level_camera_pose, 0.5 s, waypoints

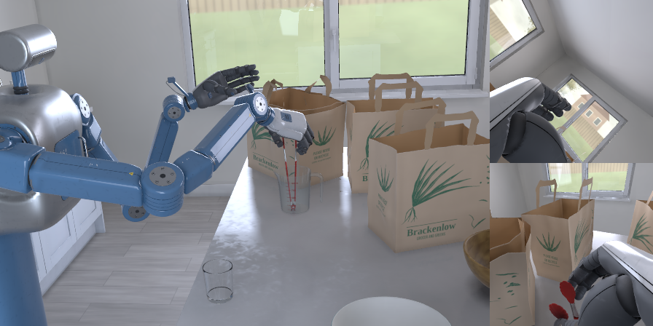R 119 603 1972, 2 79 61, 100 -6 4, 46, tips 22 32 176, 30 100 177, 6 98 177, -17 93 172, -40 96 155. L -35 402 2092, 85 -13 -51, -46 31 -83, 136, tips 21 15 175, 30 -148 177, 6 -149 178, -18 -150 173, -40 -147 146. Camera 844, -2 32 95, 100 6 0
R530651743502579561600494504046t500500500i500500500m500500500r500500500l500500500 L491600773585487449454531417136t500500500i500500500m500500500r500500500l500500500

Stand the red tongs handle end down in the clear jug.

R530651743502579561600494504083t500482500i500518501m500519501r500524500l501524500 L491600773585486449455532417136
